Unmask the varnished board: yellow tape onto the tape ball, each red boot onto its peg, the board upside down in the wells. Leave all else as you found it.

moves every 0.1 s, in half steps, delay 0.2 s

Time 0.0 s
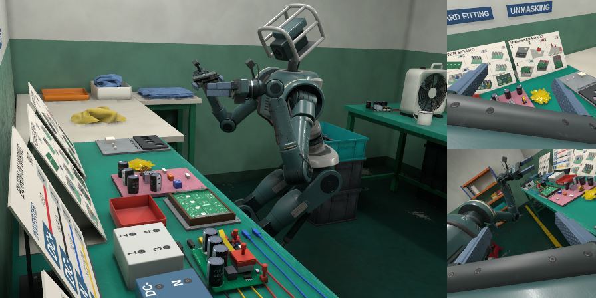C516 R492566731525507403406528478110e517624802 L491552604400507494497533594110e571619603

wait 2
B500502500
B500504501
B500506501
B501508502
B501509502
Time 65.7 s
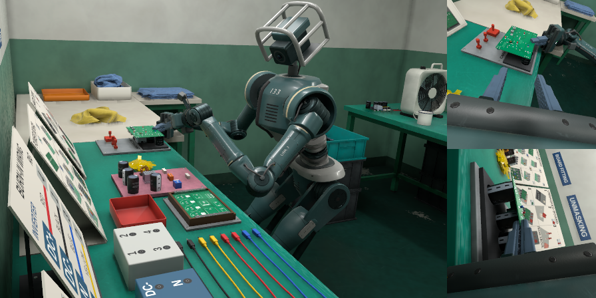C516 R434613702461499408502400500001e527626774 L458595650449540576583501556048e536619577

R500504500
hold
hold
R500502500500500500521
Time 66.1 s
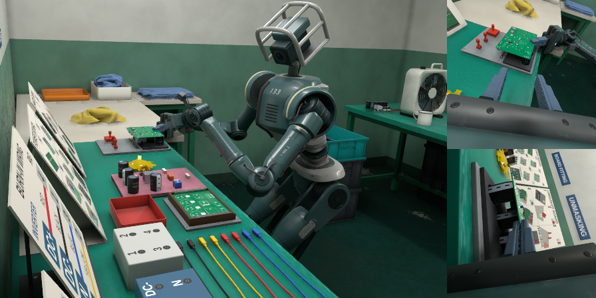C516 R434613702460498408502400501001e527627773 L458595650449540576583501556048e536619577

hold
hold
hold
hold
hold
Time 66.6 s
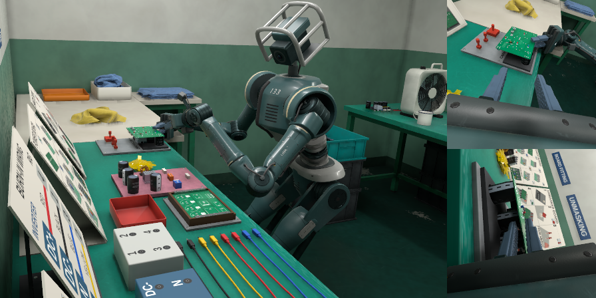C516 R434613702460499408502400501019e528627773 L458595650449540576583501556048e536620577

R505500509
R514498531
R522492550500500502523
R526482561
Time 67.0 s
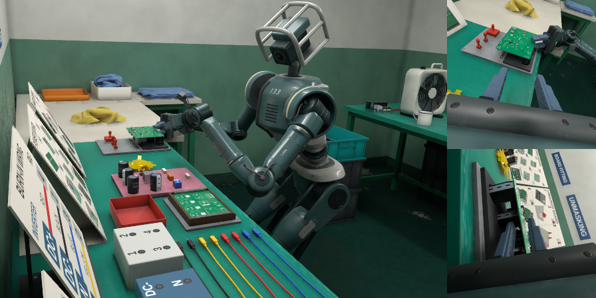C516 R434613703460498408502400501022e528627773 L458595650449540576583501556048e536620577

R525468557500500500500
R520454546
R514458529
R505480511
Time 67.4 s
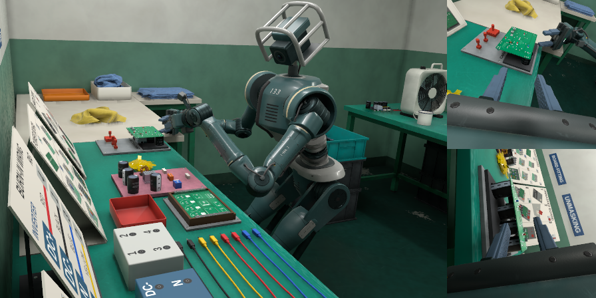C516 R440609715460498408502400501045e535624779 L458595650449540576583501555048e536620577

R500496502
hold
hold
hold
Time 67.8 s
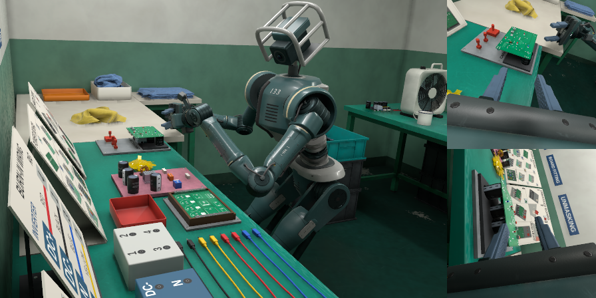C516 R441604719460499408502400501045e536622782 L458595650449540576583501556048e536620577

hold
R500502502
hold
R500502500
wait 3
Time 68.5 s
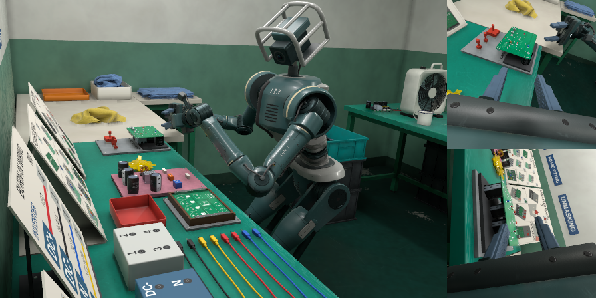C516 R441604719460498408502400501045e536622782 L458595650449540576583501556048e536619577

hold
hold
hold
hold
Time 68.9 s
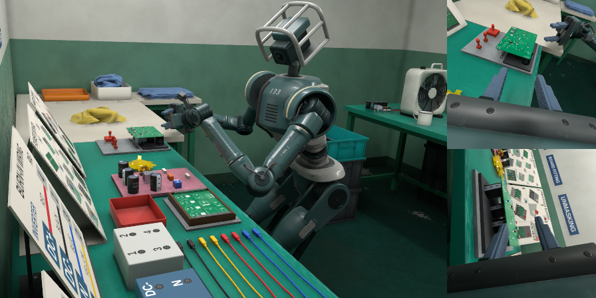C516 R441604719460498408502400501045e536622782 L458595650449540576583501556048e536619577

hold
hold
hold
hold
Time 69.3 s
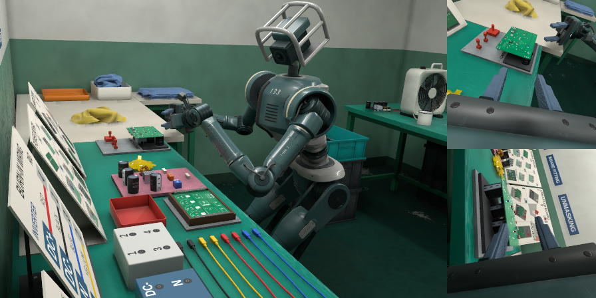C516 R441604719460498408502400501045e536622782 L458595650449540576583501556048e536619577

done
